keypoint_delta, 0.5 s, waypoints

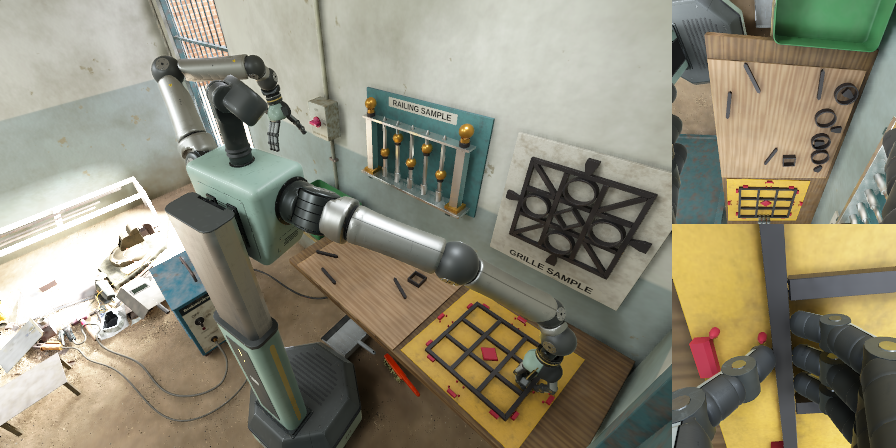R 472 1034 473, 0 100 1, -62 -1 78, 9, tips 0 -15 145, 23 13 147, 0 12 147, -23 12 147. L -246 570 1268, 17 98 -7, 74 -8 67, 126, tips 0 76 145, 23 -74 147, 0 -74 147, -23 -74 147. Base. Camera 1058, -6 63 78, 100 10 0

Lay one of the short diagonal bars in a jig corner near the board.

R490465516504500493496500503t500497500i500505500m500504500r500504499 L500501500500499500499499500 B500501500
